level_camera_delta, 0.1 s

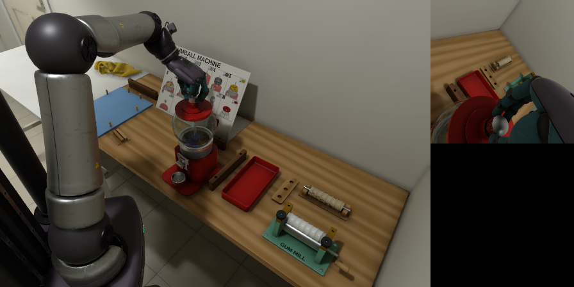R -67 499 768, -1 100 1, 97 1 -25, 20, tips 13 28 124, 24 63 126, 6 63 125, -10 43 56, -22 42 51. Base. Camera 823, 0 67 74, 100 0 0

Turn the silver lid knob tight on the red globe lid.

R499501501499550499485t504515496i499492498m500493497r500500500l500500500 B500500500
